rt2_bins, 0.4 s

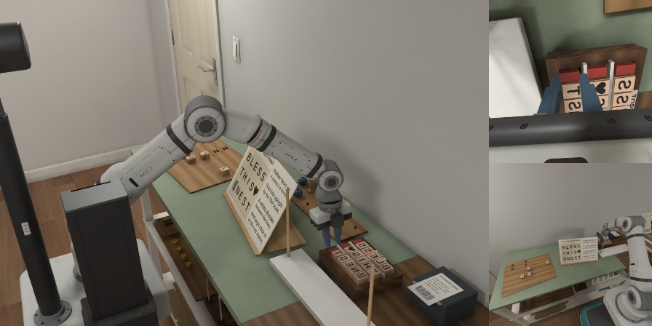R -135 -624 80, -1 -9 -100, -3 -100 9, 23. Base. Camera -1149 73 978, 82 -35 -46, -42 -91 -5

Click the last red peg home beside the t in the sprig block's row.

0 127 128 119 119 129 128 174 128 128 128
